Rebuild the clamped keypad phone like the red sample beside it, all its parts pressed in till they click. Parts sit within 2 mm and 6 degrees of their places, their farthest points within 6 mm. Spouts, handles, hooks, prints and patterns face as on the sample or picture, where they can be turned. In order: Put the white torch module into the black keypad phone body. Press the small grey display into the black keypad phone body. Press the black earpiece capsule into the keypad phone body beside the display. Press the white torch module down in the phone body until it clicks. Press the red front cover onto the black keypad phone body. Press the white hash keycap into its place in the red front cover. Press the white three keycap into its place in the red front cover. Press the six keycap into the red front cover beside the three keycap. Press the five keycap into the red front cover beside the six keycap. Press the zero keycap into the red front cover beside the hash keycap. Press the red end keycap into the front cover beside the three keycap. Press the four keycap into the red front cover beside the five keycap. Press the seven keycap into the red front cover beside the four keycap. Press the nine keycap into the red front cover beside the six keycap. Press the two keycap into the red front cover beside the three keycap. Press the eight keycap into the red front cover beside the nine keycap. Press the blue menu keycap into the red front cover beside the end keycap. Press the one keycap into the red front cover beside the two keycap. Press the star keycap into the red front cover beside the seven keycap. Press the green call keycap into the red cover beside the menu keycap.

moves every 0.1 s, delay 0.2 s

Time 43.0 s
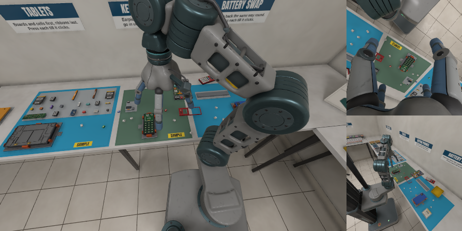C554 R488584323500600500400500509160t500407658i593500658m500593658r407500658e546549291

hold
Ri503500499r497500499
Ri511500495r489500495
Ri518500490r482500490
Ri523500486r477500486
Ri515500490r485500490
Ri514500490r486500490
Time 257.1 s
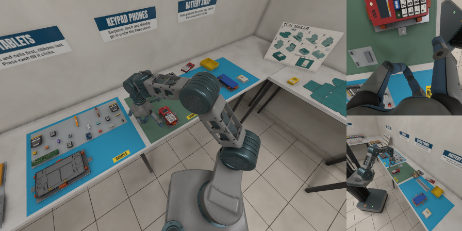C554 R458655354499600500461500408000t500493657i598500656m500507658r397500654e517568318

R533500519500519500500r501500500
R533501518500519499500r502500501
R529504517500519500500
R525506514500518500500e514502503
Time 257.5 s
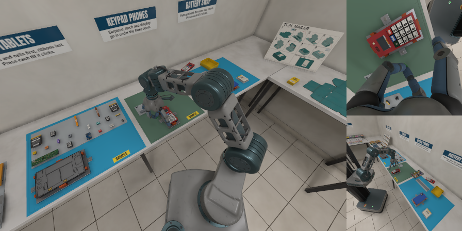C554 R472655362500600500437500422000t500493657i597500656m500507658r400500655e526566320

R518506509500513500500e509504503
R510506506500508500500e505503502
Re502503501
R501502501
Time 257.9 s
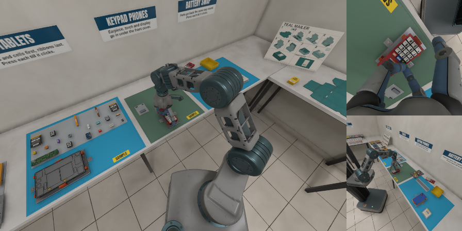C554 R483657368500600500420500441000t500493657i598500655m500507658r402500656e532566322

hold
R500500500500500500500
hold
R500502500
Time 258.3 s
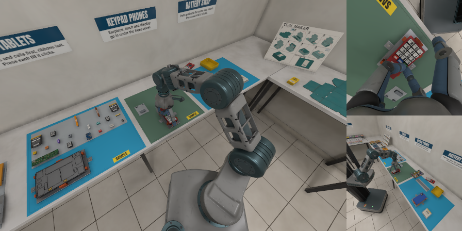C554 R484659369500600500418500443000t500493657i598500655m500507658r402500656e532568322

R500504500
R500505500
R500505499
R500506499
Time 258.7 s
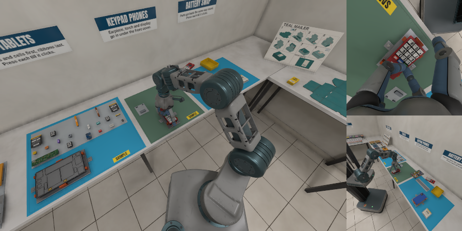C554 R484660369500600500418500443000t500493657i598500655m500507658r402500656e532568322

R500506500
R500508500
R500511500
R500511500
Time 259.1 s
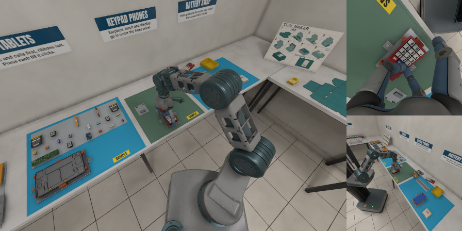C553 R484661369500600500418500443000t500493657i598500655m500507658r402500656e532568323

hold
hold
R500505500
R500500500m500471479
R500499500t500514491i507500497m500478485r493500496
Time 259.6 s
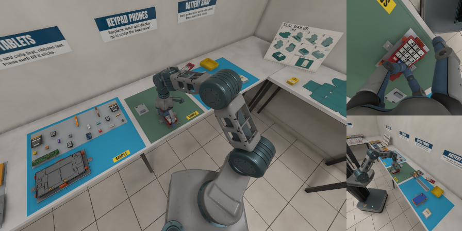C553 R483661369499600500418500443000t500493657i598500655m500507657r402500656e531568323

Rt500503497i517500491m500493495r482500489
Rt500495500i521500487m500504499r481500488
Rt500494500i520500486m500506500r486500490
Rr488500490
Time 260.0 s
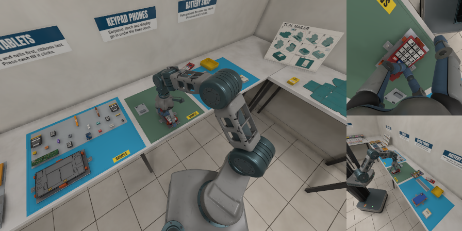C554 R484661369500600500418500443000t500492657i604500652m500507657r396500652e532568322

Rt500497501
R501499500t500498501r495500496
R501498500
R500495500r499500499
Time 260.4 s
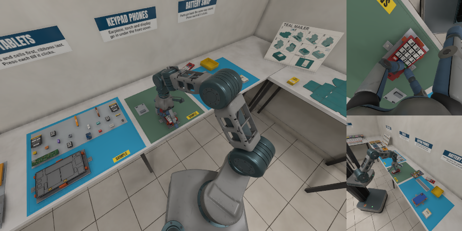C554 R484661369500600500418500443006t500487657i623500639m500513657r378500639e532568322

R500491500t500494500m500506500
R500482500t500482500m500518500
R500473500m500518500
R500464500
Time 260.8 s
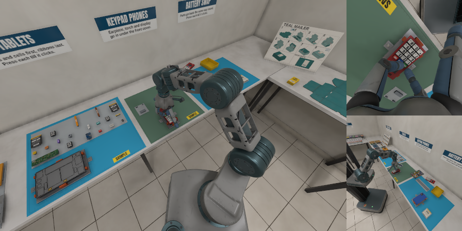C554 R484659369500600500418500443010t500485658i624500638m500514657r377500638e532567322

R500459500
R500461500
R500467500
R500478500
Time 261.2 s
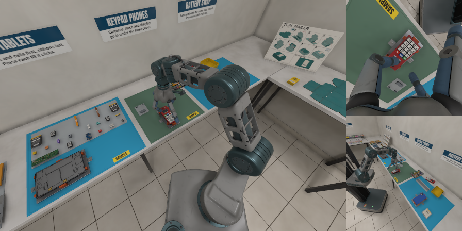C554 R484644369500600500418500443044t500469657i624500638m500531657r376500638e535563320

R500487500
hold
hold
R500500500
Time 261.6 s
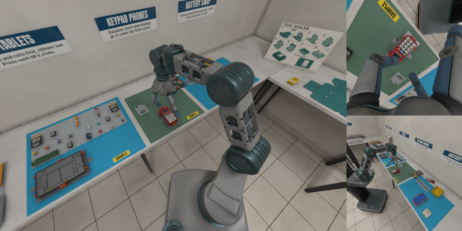C554 R484634369500600500418500443045t500468658i624500638m500532657r376500638e535560319

hold
hold
hold
hold
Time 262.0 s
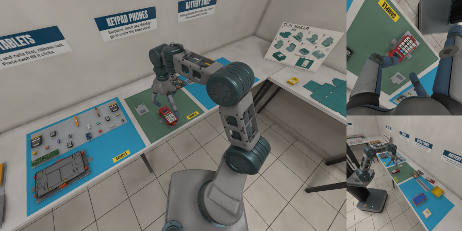C554 R484634369500600500418500443045t500468658i624500638m500532657r376500638e535560319

hold
hold
hold
hold
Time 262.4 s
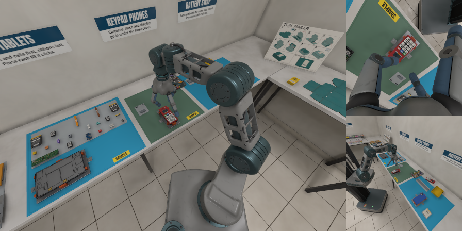C554 R484634369500600500418500443045t500468658i624500638m500532657r376500638e535560319

done
